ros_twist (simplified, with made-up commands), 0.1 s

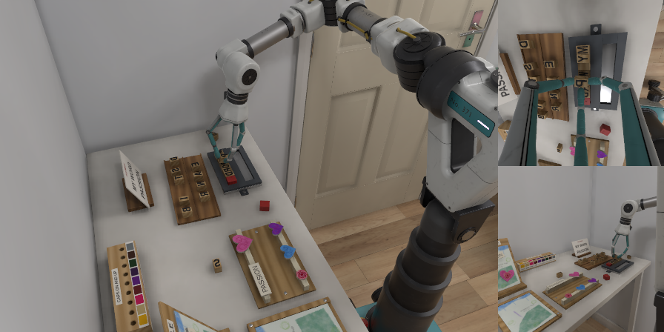R 430 -469 67, 20 0 -98, -84 51 -17, 22, tips 0 -20 199, 17 11 200, -9 6 200. Base. Camera 655 490 892, -23 -72 -66, -95 30 0

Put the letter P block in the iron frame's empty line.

twist: {linear: {x: -0.107, y: -0.100, z: -0.016}, angular: {x: -0.03, y: -0.10, z: 0.14}}
gripper: {position: 0.007}
thumb: {thumb_x: 0.000, thumb_y: 0.000, thumb_z: 0.000}
index: {index_x: 0.000, index_y: 0.000, index_z: 0.000}
middle: {middle_x: 0.000, middle_y: 0.000, middle_z: 0.000}
cmd_vel: {linear: {x: 0.000, y: 0.000}, angular: {z: 0.00}}
